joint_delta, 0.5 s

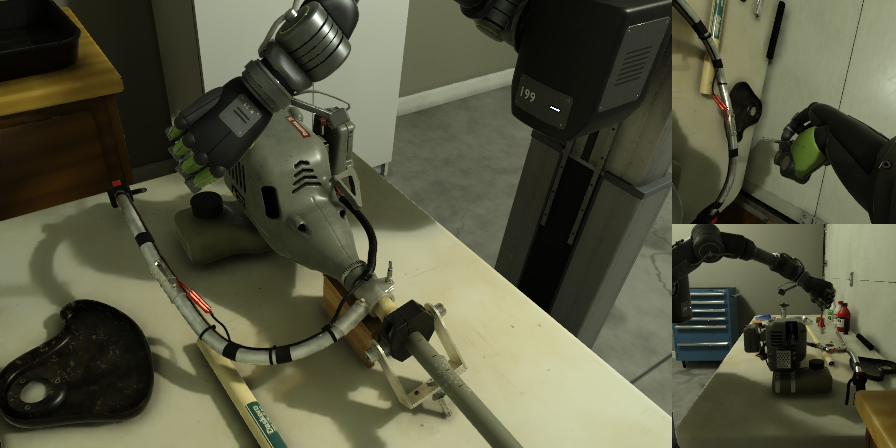R joints 126 13 45 73 -98 -45 12, 676 -63 254, 39 -60 -70, 79 61 -8, 0, tips 19 40 96, 23 57 96, 6 51 63, -12 47 56, -26 45 52. Torso joints 714. Camera 843 511 639, -43 -65 -62, -85 53 3

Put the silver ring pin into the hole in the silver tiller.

R332358438224359462701500t501503498i500496498m500500500r500499500l500500500
